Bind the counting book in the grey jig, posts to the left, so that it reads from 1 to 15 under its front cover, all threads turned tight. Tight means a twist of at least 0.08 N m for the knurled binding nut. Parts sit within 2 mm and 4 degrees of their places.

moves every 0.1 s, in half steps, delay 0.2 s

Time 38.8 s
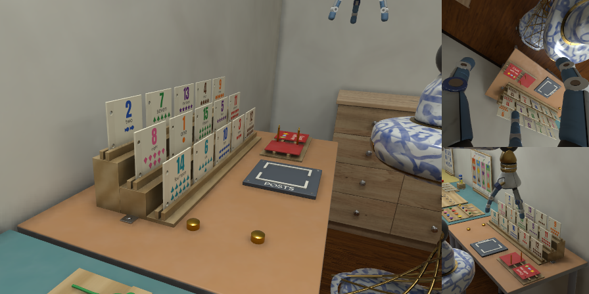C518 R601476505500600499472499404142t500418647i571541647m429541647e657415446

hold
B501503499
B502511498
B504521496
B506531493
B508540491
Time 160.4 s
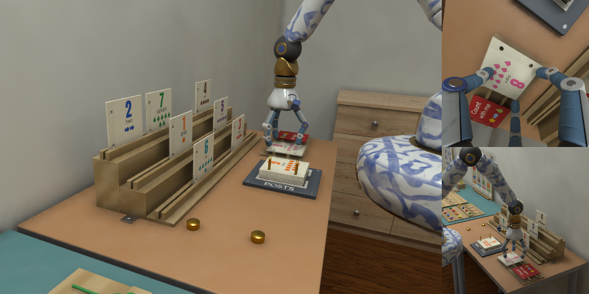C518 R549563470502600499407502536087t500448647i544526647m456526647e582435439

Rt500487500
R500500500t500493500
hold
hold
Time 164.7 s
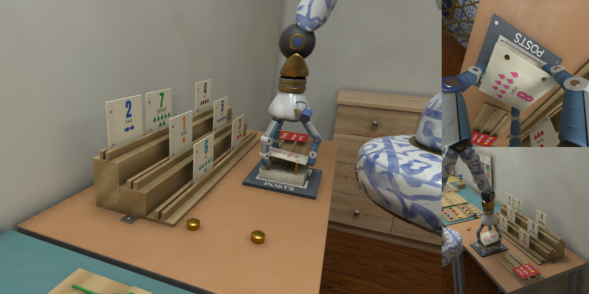C518 R541560423501600500407501536104t500438647i550529647m447531647e579425413

hold
R500500500t500504500i495499500m508496500
Rt500501500i498500500m503499500
Rt500499500i501500500m499501500
Rt500498500i501500500m499501500
Rt500498500i501501500m499501500
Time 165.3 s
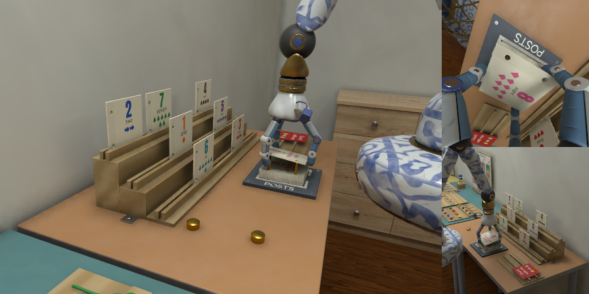C518 R541560423501600500407501536105t500439647i550529647m446531647e579425413

Rt500497500i502501500m498501500
Rt500494500i506504500m495503500
Rt500491500i511507500m491505500
Rm494504500
Ri505503500m498502500
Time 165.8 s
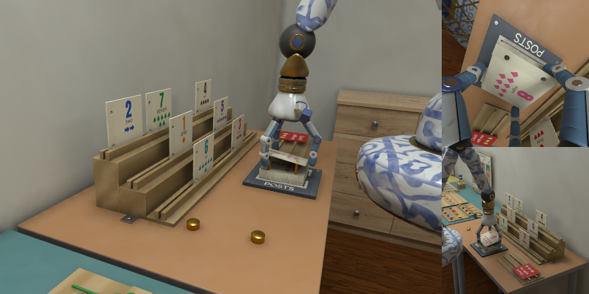C518 R541560423501600500407501536112t500435647i553530647m443532647e579425413

hold
hold
hold
hold
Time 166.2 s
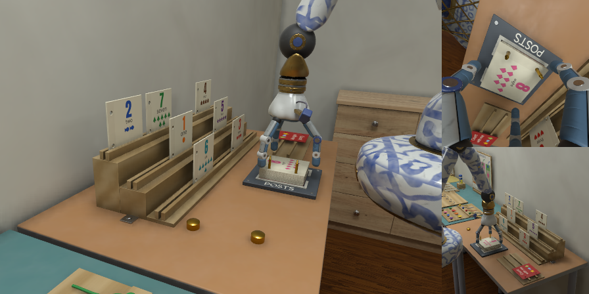C518 R541560423501600500407501536128t500428647i562536647m438536647e579425413

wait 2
R488464500
R472428499t500504500i498499500m502499500
R450412496t500509500i493496500m506496500
R428412497t500512500i490494500m509494500
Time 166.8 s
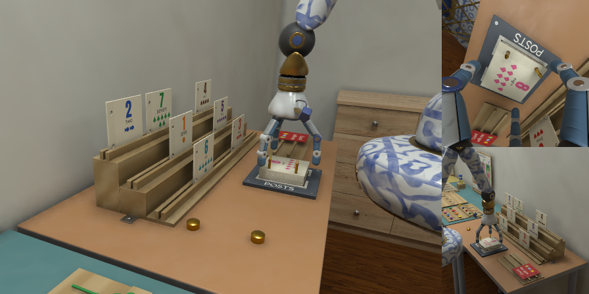C518 R539554423501600500407501536128t500428647i562536647m438536647e583422411

R414414495i490494500m509494500
R408418494t500506500i490494500m510495500e484508505
R400432494t500504500i490494500m510495500
R390448494t500505500i490494500m510495500
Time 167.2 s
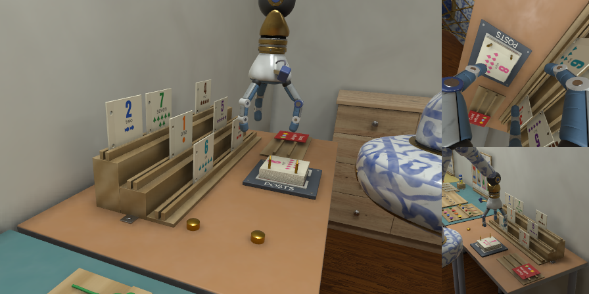C518 R526538422501600500407501536106t500439647i553531647m446531647e585421408

R384460493t500506500i490494500m510494500
R382466493500500502500t500508500i490494500m510494500
R380470493t500508500i490494500m510494500
R382472493t500508500i489494500m510494500
